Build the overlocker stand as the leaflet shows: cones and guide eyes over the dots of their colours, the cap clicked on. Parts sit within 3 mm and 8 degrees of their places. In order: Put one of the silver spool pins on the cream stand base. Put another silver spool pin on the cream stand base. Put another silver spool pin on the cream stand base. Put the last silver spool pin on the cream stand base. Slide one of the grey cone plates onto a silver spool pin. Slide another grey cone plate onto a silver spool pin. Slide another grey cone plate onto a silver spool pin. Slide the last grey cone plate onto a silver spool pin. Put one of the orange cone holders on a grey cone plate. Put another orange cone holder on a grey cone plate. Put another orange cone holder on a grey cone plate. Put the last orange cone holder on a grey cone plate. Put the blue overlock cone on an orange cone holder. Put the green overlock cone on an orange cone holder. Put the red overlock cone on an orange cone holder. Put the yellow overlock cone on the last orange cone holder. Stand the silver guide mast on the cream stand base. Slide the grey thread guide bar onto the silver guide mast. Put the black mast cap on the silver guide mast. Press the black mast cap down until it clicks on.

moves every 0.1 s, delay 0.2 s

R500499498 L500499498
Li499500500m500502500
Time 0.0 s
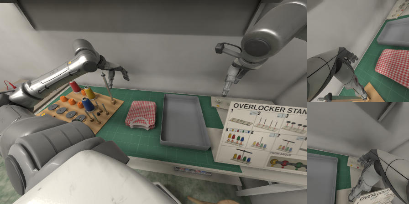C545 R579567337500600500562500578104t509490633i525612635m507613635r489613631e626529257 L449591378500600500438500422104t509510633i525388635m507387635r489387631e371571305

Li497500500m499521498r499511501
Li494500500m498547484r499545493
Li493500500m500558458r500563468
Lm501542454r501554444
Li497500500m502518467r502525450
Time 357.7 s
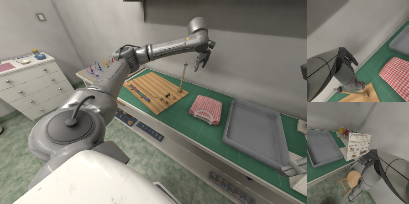C545 R579559259500600500599500490104t509490633i525612635m507613635r489613631e617480215 L570573402503600501424502435034t513484634i516415635m507453580r489457571e466549366

L473480522t500499500
L480490517501500500500t499499499i500506499m500500499r500500499
L487503510t500501500i500501500m500499500r499500500
L493509505t501497500i500502500r499500500
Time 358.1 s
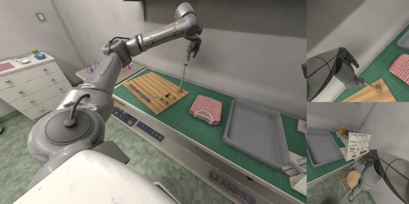C545 R579559259500600500599500490104t509490633i525612635m507613635r489613631e617480215 L558563413503600502424504435023t514477634i516422635m507453580r489457571e459544365

L498507501500500500500t500497500i500502500r500500501
Lt500500501i500501500m500500501
Lt499500500
L500499498t500499500
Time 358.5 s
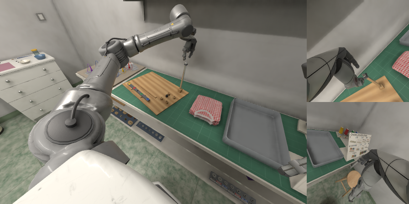C545 R579559259500600500599500490104t509490633i525612635m507613635r489613631e617480214 L556566415503600502424504435020t514475634i517425635m507453580r489457571e457545365

hold
Lt500499500
L500501498
L499506497
L499513497
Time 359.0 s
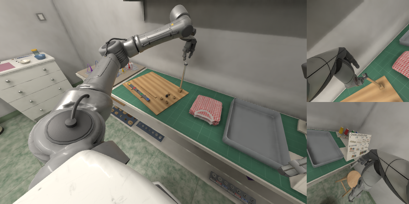C545 R579559259500600500599500490104t509490633i525612635m507613635r489613631e617480215 L556566415503600502424504435019t514474634i517425635m507453580r489457572e457546365

L499519498
L499520498t500497500i499502500
L500517498t501495500i500504500
L500511498i500505500
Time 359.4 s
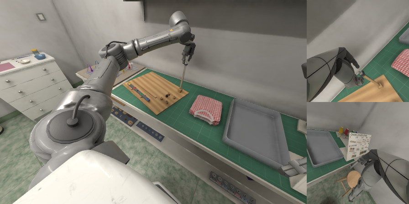C545 R579559259500600500599500490104t509490633i525612635m507613635r489613631e617480215 L555574415503600502424504435019t515474634i517425635m507453580r489457572e455549365

Lt501496500i500505500
Lt501496500i500505500
Li500505500
Lt500497500i500505500
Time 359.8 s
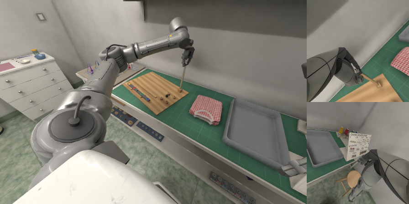C545 R579559259500600500599500490104t509490633i525612635m507613635r489613631e617480215 L555577415503600502424504435010t515468634i517430636m507453580r489457572e455551365

Lt500497500i500505500
Lt501496500i501505500
Lt501490497i502510496m500500499r500500499
Lt502478492i504522491m500500496r500500497
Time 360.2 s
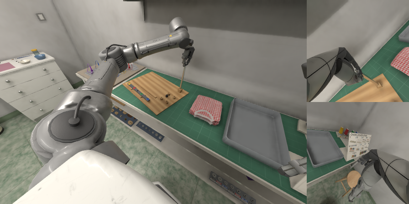C545 R579559259500600500599500490104t509490633i525612635m507613635r489613631e617480215 L555577415503600503424504435006t516466634i517435636m507453581r489457572e455551365

Lt504467485i506531484
Lt504468486m500500497r500500497
Lt504468486i506531485m500500497r500500497
Lt503469486m500500497r500500497
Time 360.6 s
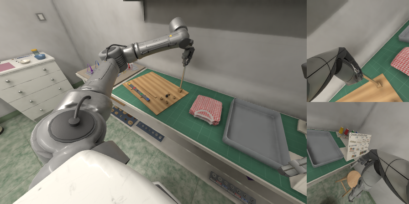C545 R579559259500600500599500490104t509490633i525612635m507613635r489613631e617480215 L555577415503600502424504435003t516464634i517436635m507453577r489457569e455551365

Lt503469486m500500497r500500497
Lt503469486m500500497r500499497
L500494498t503469486m500500497r500499497
L500488498t503469486m500500497r500499497
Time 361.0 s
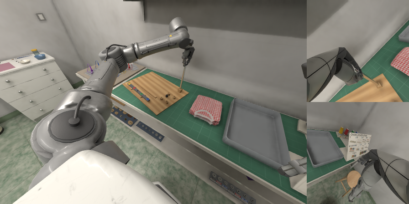C545 R579559259500600500599500490104t509490633i525612635m507613635r489613631e617480215 L555577415503600502424504435003t516463634i517436635m507452573r489456565e455551365

L500479498t503469486m500500497r500499497
L500473498t503469486i506532484m500500497
L502470496t503469486m500499497r500499498
L504473493t503469486r500499499e510483500
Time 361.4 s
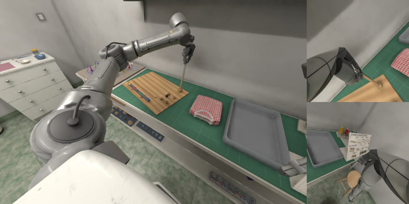C545 R579559259500600500599500490104t509490633i525612635m507613635r489613631e617480215 L555570414503600503424504435003t516463634i517436635m507452570r489455561e456548365

L509479486t503469486e511488500
L513486479500498500500t503469486e512493500
L520493470500495500500t503469486
L525493464500493500500t503469486
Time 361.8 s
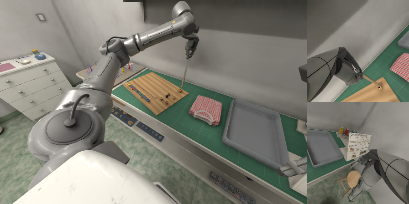C545 R579560259500600500599500490104t509490633i525612635m507613635r489613631e618480215 L559562410503600502425504434004t516463634i518436635m507451568r489454560e459544365

L529493457500491500500t503469486
L531493453500490501500t503469486
L533493451500489501500t503469486
L533493451500489500500t503469486e539493494
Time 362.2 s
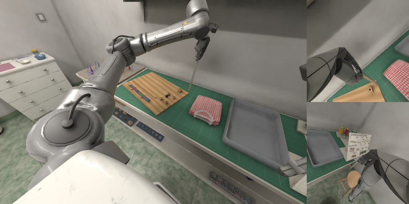C545 R579560259500600500599500490104t509490633i525612635m507613635r489613631e617480215 L570560393503600503434504425004t516463634i518436635m507451568r489454560e469542365

L531494455500490500500t503469486e539491492
L528494460500491500500t503469486
L523495466500493500500t503469486
L518496472500494500500t504469486
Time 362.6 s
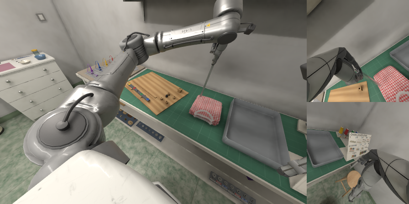C545 R579559259500600500599500490104t509490633i525612635m507613635r489613631e617480215 L583557375502600503445504416004t516463634i518436635m507451568r489454560e484538362

L512496479500496500500t504469486
L508497486500497500500t504469486
L504498492t504469486
Lt504469486
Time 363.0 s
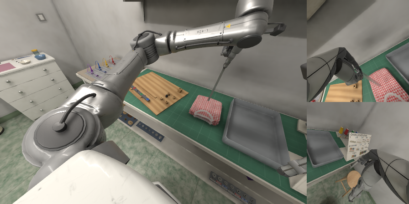C545 R579559259500600500599500490104t509490633i525612635m507613635r489613631e617480215 L589556366502600504451504413004t516463634i518436635m507451568r489454560e493537359

Lt504469486
Lt504469486
Lt504469486
Lt504469486
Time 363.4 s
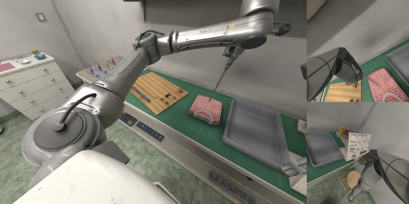C545 R579559259500600500599500490104t509490633i525612635m507613635r489613631e617480215 L590556366502600504452504413004t516463634i518436635m507451568r489454560e494537359

Lt504469486
Lt504469486
Lt504469486
Lt504469486
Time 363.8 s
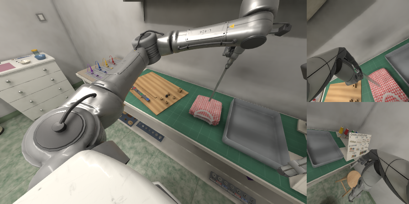C545 R579559259500600500599500490104t509490633i525612635m507613635r489613631e617480215 L590556366502600503452504413004t516463634i518436635m507451568r489454560e494537359

Lt504469486
Lt504469486
Lt504469486 B501500498
Lt504469486 B505500490
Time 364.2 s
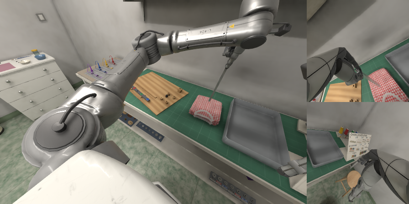C545 R579559259500600500599500490104t509490633i525612635m507613635r489613631e617480215 L590556366502600503452504413004t516463634i518436635m507451568r489454560e494537359

Lt504469486 B511500479
Lt504469486 B517499466
Lt504469486 B523498455
L501500499t505469486 B528497444
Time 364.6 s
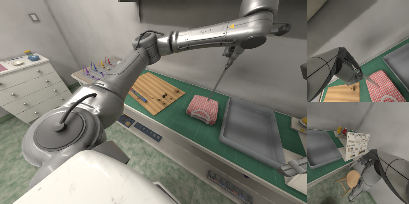C545 R579559259500600500599500490104t509490633i525612635m507613635r489613631e618480215 L590556366502600503452504413004t516463634i518436635m507451568r489454560e495537359

Lt505469486 B533497436
Lt505469486 B536497429
Lt505469486 B539497424
Lt505469486 B540496420
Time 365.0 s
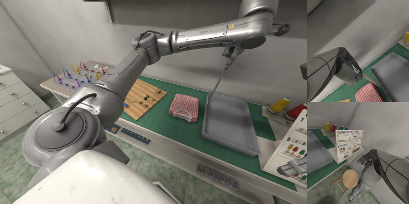C545 R579559259500600500599500490104t509490633i525612635m507613635r489613631e616480217 L590556366502600503452504413004t516463634i518436635m507451568r489454560e489537358

Lt505469486 B541495418
Lt505469486 B541495419
Lt505469486 B539496422
Lt505469486 B537496427
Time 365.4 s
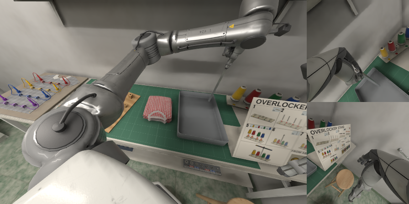C545 R579559259500600500599500490104t509490633i525612635m507613635r489613631e617480215 L590556366502600503452504413004t516463634i518436635m507451568r489454560e494537359

B534497433
B530498441
B524498451
B519498462
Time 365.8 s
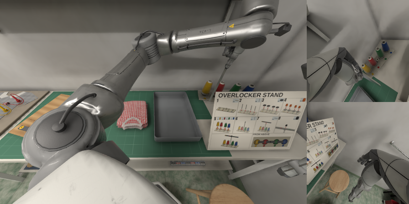C545 R579559259500600500599500490104t509490633i525612635m507613635r489613631e617480215 L590556365501600503452504413004t516463634i518436635m507451568r489454560e493537359

B513499474
L498498499 B507500486
hold
hold
